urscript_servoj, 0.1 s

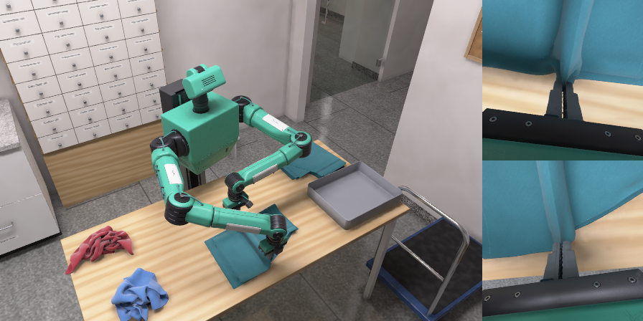R joints 95 32 -109 79 -75 80 -124, 659 -196 68, -15 3 -99, 21 98 0, 2. L joints 87 0 -98 104 -95 83 90, 400 -130 65, 0 1 -100, -26 -97 -1, 3. Torso joints 583. Base. Camera 1279 -1005 1369, -55 57 -62, 73 69 -1
servoj([1.6660, 0.5503, -1.9029, 1.3756, -1.3047, 1.3894, -2.1639]) # right
rq_move(250) # right
servoj([1.5258, -0.0016, -1.7084, 1.8190, -1.6535, 1.4570, 1.5684]) # left
rq_move(247) # left
set_torso([0.583])
set_base([0.000, 0.000, 0.0000])

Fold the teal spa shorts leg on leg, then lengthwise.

servoj([1.6723, 0.5585, -1.9352, 1.4201, -1.3508, 1.3196, -2.1091]) # right
rq_move(255) # right
servoj([1.5109, -0.0024, -1.7252, 1.8127, -1.6724, 1.4433, 1.5675]) # left
rq_move(255) # left
set_torso([0.585])
set_base([0.000, 0.000, 0.0006])
